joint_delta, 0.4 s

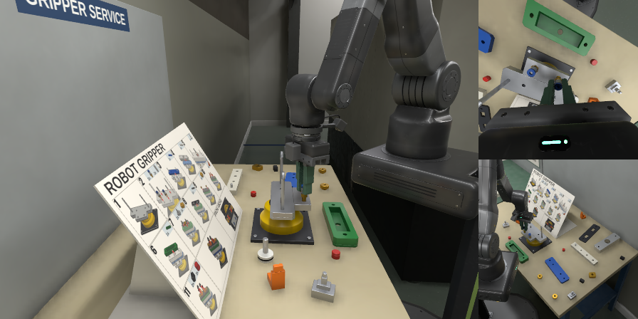R joints -86 41 115 1 24 8, 149 342 905, 0 0 -100, -97 22 0, 14. Torso joints 543. Base. Camera -294 848 1201, 77 -55 -32, -59 -81 -3

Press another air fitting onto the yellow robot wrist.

R497515502491483512486
